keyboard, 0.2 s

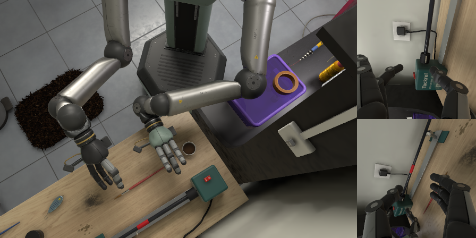R -193 878 37, 46 48 -75, -59 79 15, 59, tips 0 -39 145, 23 38 147, 0 38 147, -23 38 147. L 0 905 77, 47 6 -88, -2 100 6, 57, tips 0 38 144, 23 -101 131, 0 -37 146, -23 -99 132. Camera 1011, 1 97 26, 100 -1 0

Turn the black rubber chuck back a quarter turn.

L> a3 r5 w6 z3 ring 0 -1 -1
